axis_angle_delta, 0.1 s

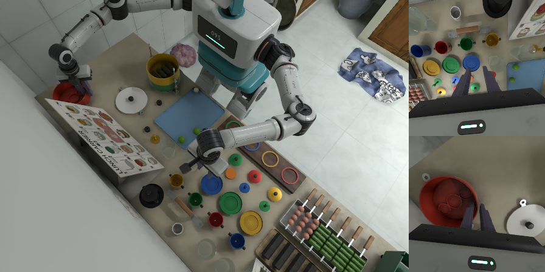R 617 -360 39, 0 0 -100, -79 61 0, 17. L 540 320 178, 0 0 -100, 0 -100 0, 36. Base. Camera 750 466 1045, -32 -26 -91, -69 73 4

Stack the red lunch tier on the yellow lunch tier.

right position: 0.0 0.0 0.0; gripper: 0.0
left position: 0.0 0.0 0.0
base: 0.0 0.0 0.0
